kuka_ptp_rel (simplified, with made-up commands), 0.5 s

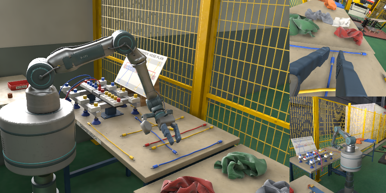R joints 10 64 94 -85 61 -25, 576 -319 910, -4 -87 -48, -100 5 0, 24. Torso joints 295. Base. Camera -146 -1365 1599, 44 83 -34, 89 -46 4

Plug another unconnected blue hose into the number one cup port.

PTP_REL {A1 0.07, A2 5.64, A3 -3.80, A4 -2.10, A5 2.36, A6 2.39}
